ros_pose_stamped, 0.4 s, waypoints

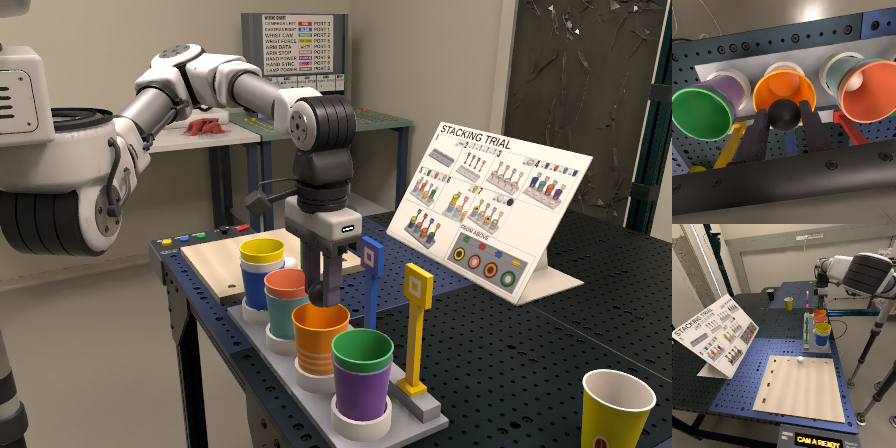R 527 -92 153, -1 0 -100, -9 100 0, 34. Base. Camera 214 -676 492, 47 81 -35, 87 -49 1
pose: {position: {x: 0.5268, y: -0.0916, z: 0.1530}, orientation: {x: 0.046, y: -0.999, z: -0.002, w: 0.004}}
gripper: {position: 0.0345}
base: {forward: 0.0000, left: 0.0000, turn_left: 0.000}

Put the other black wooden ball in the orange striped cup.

pose: {position: {x: 0.5260, y: -0.0907, z: 0.1317}, orientation: {x: 0.046, y: -0.999, z: -0.002, w: 0.004}}
gripper: {position: 0.0296}
base: {forward: -0.0001, left: 0.0001, turn_left: 0.000}
